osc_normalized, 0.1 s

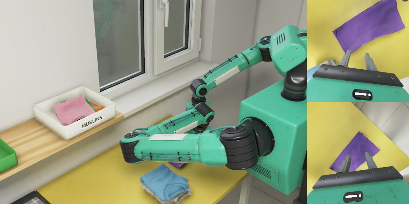R 575 -133 884, -1 1 -100, -63 -78 0, 46. L 479 4 876, 25 1 -97, -60 -78 -16, 45. Base. Camera -459 1077 1907, 65 -58 -49, -67 -75 0

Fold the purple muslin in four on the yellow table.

[0.022, 0.032, -0.011, 0.007, 0.029, 0.092, 0.16, 0.008, -0.030, -0.008, -0.018, 0.005, 0.086, 0.17, 0.000, 0.000, 0.000]
